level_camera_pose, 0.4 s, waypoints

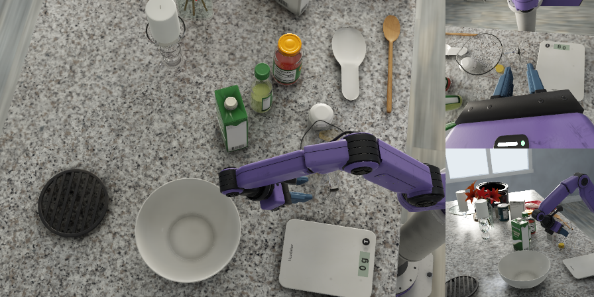R 124 1355 417, 73 67 12, 17 0 -99, 31. Camera 1520, -4 93 36, 100 4 0
R531839354573567512517500401031

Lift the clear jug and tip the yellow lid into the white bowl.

R543854356580559514517500401031
